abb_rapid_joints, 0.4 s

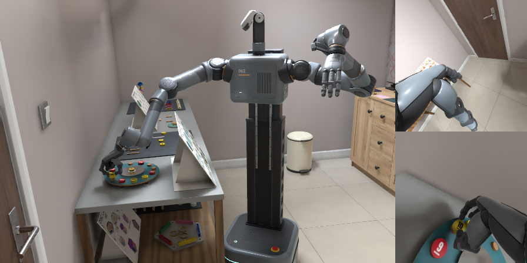R joints 60 57 -96 54 60 -57 110, 643 -561 49, 1 -1 -100, 21 -98 1, 13, tips 17 25 109, 26 64 110, 6 45 64, -14 43 57. L joints 13 75 24 127 77 -99 33, 477 374 451, 0 0 -100, -100 0 0, 96, tips 17 13 122, 29 -106 123, 6 -107 125, -18 -107 121. Torso joints 720. Base. Camera 1896 460 736, -87 -39 -30, -39 92 -5
T_ROB_R: MoveAbsJ [60.0,57.3,-95.8,54.0,59.7,-57.1,109.6], vmax, fine, tool0;
T_ROB_R: g_MoveTo 13.1;
T_ROB_R: Set_thumb [16.8,25.2,108.8];
T_ROB_R: Set_index [25.5,64.3,109.8];
T_ROB_R: Set_middle [5.6,45.2,63.8];
T_ROB_R: Set_ring [-13.6,42.9,57.2];
T_ROB_L: MoveAbsJ [13.5,74.7,24.2,127.4,76.7,-98.9,33.4], vmax, fine, tool0;
T_ROB_L: g_MoveTo 96.0;
T_ROB_L: Set_thumb [16.8,12.6,122.0];
T_ROB_L: Set_index [29.1,-106.0,123.5];
T_ROB_L: Set_middle [5.6,-106.9,124.6];
T_ROB_L: Set_ring [-18.0,-107.0,121.0];
Set_torso [720.0];
Set_base [0.0,0.0,0.0];

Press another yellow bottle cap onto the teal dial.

T_ROB_R: MoveAbsJ [58.7,55.4,-95.8,51.4,59.6,-55.4,109.0], vmax, fine, tool0;
T_ROB_R: g_MoveTo 0.0;
T_ROB_R: Set_thumb [21.8,46.2,98.8];
T_ROB_R: Set_index [24.5,44.3,97.8];
T_ROB_R: Set_middle [5.6,45.2,63.7];
T_ROB_R: Set_ring [-13.6,43.0,56.2];
